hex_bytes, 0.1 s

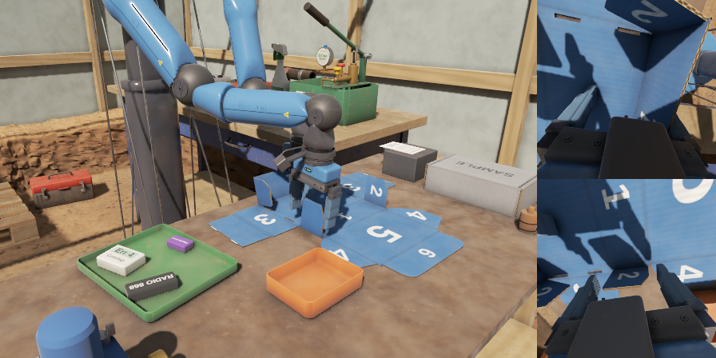R 93 393 816, -5 100 7, 64 8 -77, 94. L 65 422 1000, -15 98 -8, -63 -4 78, 94. Base. Camera 440, 0 36 93, 100 0 0

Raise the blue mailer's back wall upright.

7FD7BB80B800800800000800800800800800800000800800800
